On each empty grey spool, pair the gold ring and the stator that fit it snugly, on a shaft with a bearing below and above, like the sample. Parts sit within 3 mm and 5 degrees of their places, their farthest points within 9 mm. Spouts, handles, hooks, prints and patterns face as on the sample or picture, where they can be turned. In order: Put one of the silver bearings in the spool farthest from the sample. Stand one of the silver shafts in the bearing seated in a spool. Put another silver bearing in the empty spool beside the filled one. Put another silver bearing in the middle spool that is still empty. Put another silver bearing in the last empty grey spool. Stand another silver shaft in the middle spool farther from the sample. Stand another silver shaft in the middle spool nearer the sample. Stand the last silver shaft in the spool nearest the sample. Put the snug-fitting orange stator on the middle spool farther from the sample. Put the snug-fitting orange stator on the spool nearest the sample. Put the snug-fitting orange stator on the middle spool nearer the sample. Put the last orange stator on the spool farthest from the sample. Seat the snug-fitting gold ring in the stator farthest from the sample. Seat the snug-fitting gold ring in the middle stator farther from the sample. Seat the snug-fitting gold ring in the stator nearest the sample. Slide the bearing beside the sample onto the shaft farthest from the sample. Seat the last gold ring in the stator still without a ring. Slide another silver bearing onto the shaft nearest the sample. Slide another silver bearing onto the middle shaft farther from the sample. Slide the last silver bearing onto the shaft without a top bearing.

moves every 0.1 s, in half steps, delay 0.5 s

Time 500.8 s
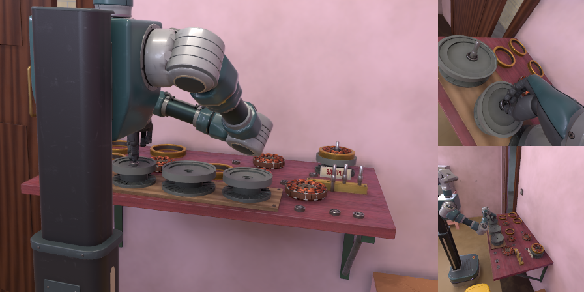C514 R438597599499600501476499597008t515535625i524558626m506559625r490540566l479539560e520563543

R499532498
R500532497
Ri500503500
R501530494t501503499m501502501
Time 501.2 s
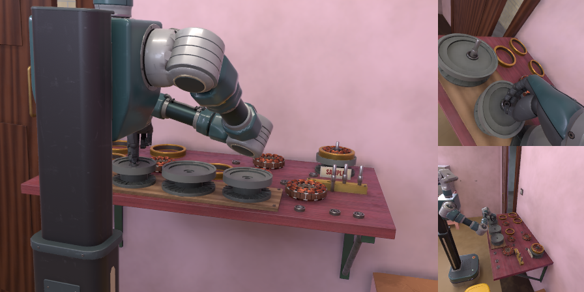C514 R438598599499600501476499597008t515535625i524558626m506558625r490540566l479539560e520564542

Ri501504501
R502526496m501503502
R500512497t501503499i501505501
R502496496496502498500t501505499i500504501m500502501
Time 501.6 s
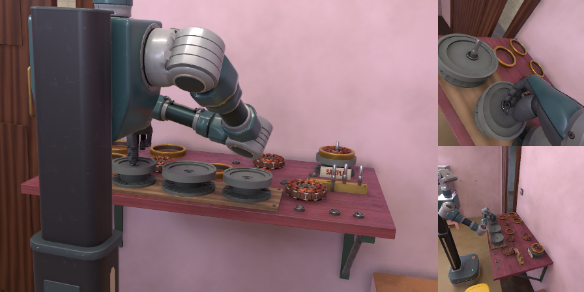C514 R438599599498600503476497597009t514533625i523556625m506557624r490540566l479539560e520565542

R520478493499504498500t501500499i500506501m500505501
R542464486500508500500t501491500i500510501m500511501
R574468475500514500500t500483501i500513501m500515501e561484474
R596484468499516498500i500511500m500512500e576486458
R609496468499518498500e582490443
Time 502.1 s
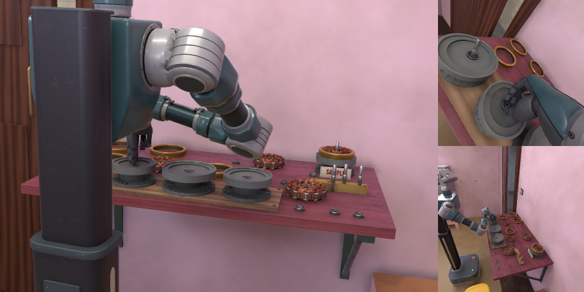C514 R438599599499600501476498597009t514534624i524558624m507558624r490540566l479539560e520565542

R610500467500520500500e581492434
R609500468500520500500e578486431
R607502466499518498500e576482428
R609500468499518498500e572476423
